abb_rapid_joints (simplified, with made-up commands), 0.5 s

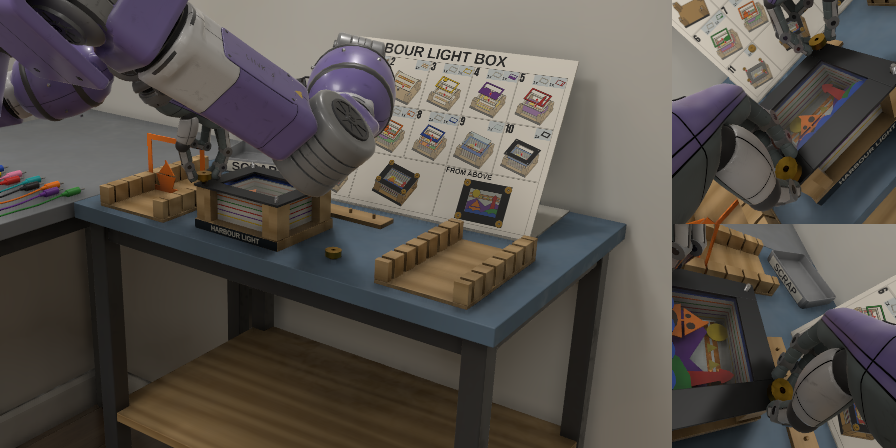R joints 70 23 -41 77 58 -69 -22, 596 -76 92, 0 0 -100, 62 79 0, 18, tips 14 32 124, 23 67 125, 6 64 125, -10 40 60. L joints 54 31 -45 117 24 -83 37, 481 74 92, 0 -1 -100, -96 29 0, 19, tips 13 -29 124, 24 -63 125, 6 -63 125, -10 -40 60. Torso joints 457. Base. Camera -519 -898 503, 77 55 -34, 59 -81 2
T_ROB_R: MoveAbsJ [70.5,23.1,-41.3,77.4,57.6,-68.7,-21.5], v10, fine, tool0;
T_ROB_R: g_MoveTo 18.5;
T_ROB_R: Set_thumb [14.2,31.9,124.1];
T_ROB_R: Set_index [23.4,66.6,125.2];
T_ROB_R: Set_middle [5.6,64.1,125.1];
T_ROB_R: Set_ring [-9.7,40.2,60.0];
T_ROB_L: MoveAbsJ [54.0,31.4,-45.0,117.2,24.4,-82.6,37.1], v10, fine, tool0;
T_ROB_L: g_MoveTo 18.8;
T_ROB_L: Set_thumb [12.9,-29.2,124.3];
T_ROB_L: Set_index [23.8,-63.4,124.7];
T_ROB_L: Set_middle [6.5,-62.6,124.9];
T_ROB_L: Set_ring [-9.8,-40.4,59.6];
Set_torso [456.7];
Set_base [0.0,0.0,0.0];

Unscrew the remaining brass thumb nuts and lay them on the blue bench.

T_ROB_R: MoveAbsJ [63.5,13.4,-40.3,88.8,9.2,-86.1,45.0], v100, fine, tool0;
T_ROB_R: g_MoveTo 20.9;
T_ROB_R: Set_thumb [15.1,30.0,123.6];
T_ROB_R: Set_index [23.5,66.6,125.1];
T_ROB_R: Set_middle [5.7,65.6,124.4];
T_ROB_R: Set_ring [-9.7,40.3,60.2];
T_ROB_L: MoveAbsJ [66.2,37.2,-49.4,99.0,74.5,-69.3,-32.4], v150, fine, tool0;
T_ROB_L: g_MoveTo 23.9;
T_ROB_L: Set_thumb [13.7,-26.8,124.0];
T_ROB_L: Set_index [23.6,-65.7,124.7];
T_ROB_L: Set_middle [6.5,-66.7,124.8];
T_ROB_L: Set_ring [-9.8,-40.5,60.7];
